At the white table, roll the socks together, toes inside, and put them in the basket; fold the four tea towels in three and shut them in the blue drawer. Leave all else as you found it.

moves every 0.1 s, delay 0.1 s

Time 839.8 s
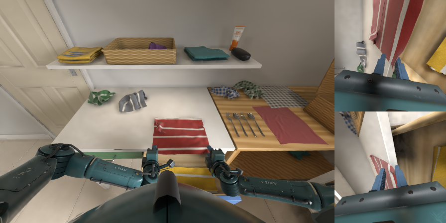C543 R551643329499550587501587450026e615580259 L482644329500550587500587450025e413586288 E500543

R500499498500500500483 L500499498500500500484
R500501498 L500501498
R500503498 L500503497
hold
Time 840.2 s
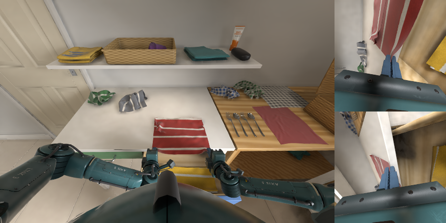C543 R551642329499550587501587450002e615580259 L482643328500550587500587450002e413586287 E500543

hold
hold
R500499496498500500500 L500499497498500500500
R500498493495500500500 L500497494496499500500
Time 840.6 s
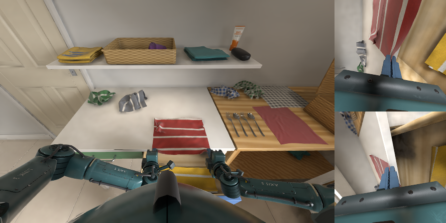C543 R551643328499550587501587450002e615580259 L482644327500550587500587450002e413586287 E500543

R501496487492501500500 L500495488492499500500
R501495483490501500500 L501495483489500500500
R500496479488500500500 L501496479488500500500e496495502
R500497478487500500500 L500498477488500500500
